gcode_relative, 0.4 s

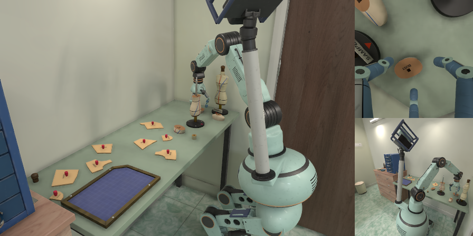R 454 -278 57, 0 -5 -100, 93 36 -2, 86, tips 0 -51 147, 44 25 147, -44 25 147. Base. Camera -317 1100 631, 52 -76 -39, -83 -56 0

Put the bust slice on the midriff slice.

G91 G1 X0.6 Y0.5 Z-22.4 A-0.2 B0.7 C0.5 S61.4
M100 (thumb) 0.0 13.6 0.1
M100 (index) -9.8 -6.2 0.0
M100 (middle) 10.1 -6.0 0.1
